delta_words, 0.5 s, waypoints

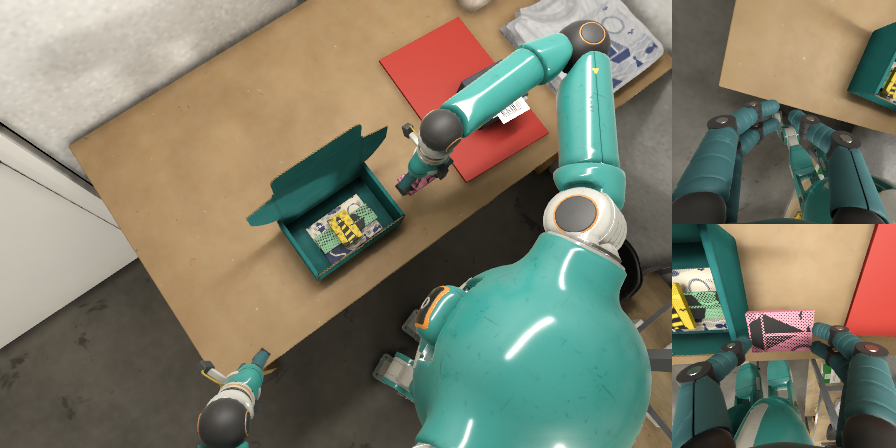R 186 999 359, 2 100 -2, 80 -1 59, 65, tips 0 -44 145, 12 38 147, -12 38 146. L -158 961 -31, 0 95 30, 60 -24 76, 10, tips 0 14 145, 12 -13 147, -12 -12 147. Base. Camera 1112, 0 97 25, 100 0 0

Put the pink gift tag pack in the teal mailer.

R left 162 down 9 near 89 tipaway 1 cw 1 tipleft 1 close 15t500512499i500490499m500490499 L right 0 tipaway 0 open 1t500500500i500500500m500500500 B500500500
